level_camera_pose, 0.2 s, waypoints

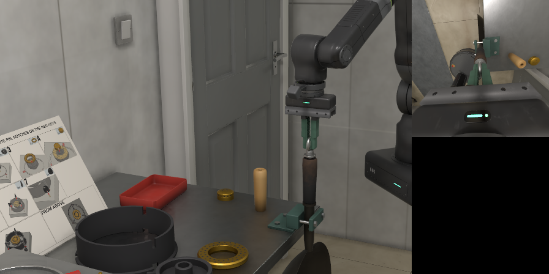R 234 466 1500, 0 100 0, -88 0 48, 7. Base. Camera 688, -1 28 96, 100 3 0
R559617625500600500412500548007 B500500500

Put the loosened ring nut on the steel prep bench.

R559616625500600501404500529000
